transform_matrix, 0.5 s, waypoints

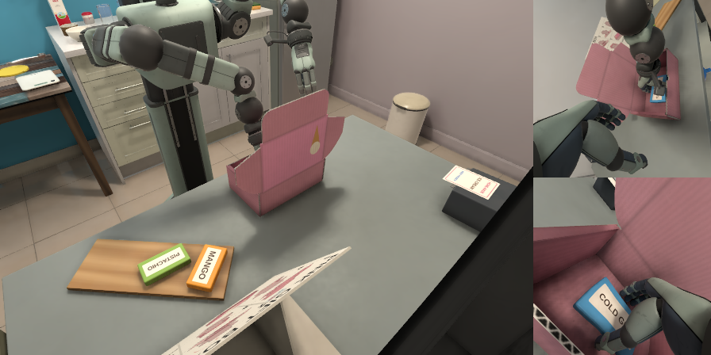R 573 4 838, -1 1 -100, 100 -1 -1, 69, tips 12 -1 104, 18 80 106, 3 81 106, -11 81 102. L 494 161 1020, 12 14 -98, -80 60 -1, 60, tips 12 -3 104, 18 -76 105, 4 -76 105, -11 -76 102. Base. Camera 1056 -390 1379, -61 45 -65, 61 79 -3
right matrix: 0.006 1.000 -0.011 0.573 1.000 -0.006 0.006 0.004 0.006 -0.011 -1.000 0.838; gripper: 0.069; thumb: 0.012 -0.001 0.104; index: 0.018 0.080 0.106; middle: 0.003 0.081 0.106; ring: -0.011 0.081 0.102
left matrix: -0.584 -0.803 0.118 0.494 -0.790 0.596 0.144 0.161 -0.186 -0.009 -0.982 1.020; gripper: 0.060; thumb: 0.012 -0.003 0.104; index: 0.018 -0.076 0.105; middle: 0.004 -0.076 0.105; ring: -0.011 -0.076 0.102
base: 0.000 0.000 0.000

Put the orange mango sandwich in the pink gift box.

right matrix: 0.006 1.000 -0.011 0.573 1.000 -0.006 0.006 0.003 0.006 -0.011 -1.000 0.863; gripper: 0.070; index: 0.017 0.080 0.106; middle: 0.003 0.080 0.106
left index: 0.018 -0.075 0.105; ring: -0.011 -0.077 0.102
